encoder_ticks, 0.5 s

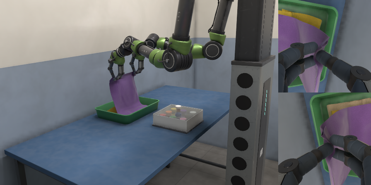R joints -18 5 99 -24 -48 -152, 613 -96 250, 34 0 -94, -94 6 -34, 0, tips 0 4 141, 12 16 145, -12 16 145. L joints -18 5 99 -25 -49 -150, 613 98 250, 34 0 -94, 94 7 34, 0, tips 0 -4 142, 12 -18 145, -12 -18 146. Torso joints 795. Base. Camera -417 1225 555, 58 -77 -26, -80 -59 -3
1841,2102,3180,1777,1497,324,0,0,4,141,12,16,145,-12,16,145,1840,2102,3179,1762,1493,339,0,0,-4,142,12,-18,145,-12,-18,146,795,0,0,2048

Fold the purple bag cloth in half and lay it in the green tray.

1857,2155,3049,1776,1555,338,0,0,18,132,12,3,139,-12,2,140,1856,2155,3048,1762,1550,354,0,0,-19,132,12,-3,140,-12,-2,140,795,0,0,2048
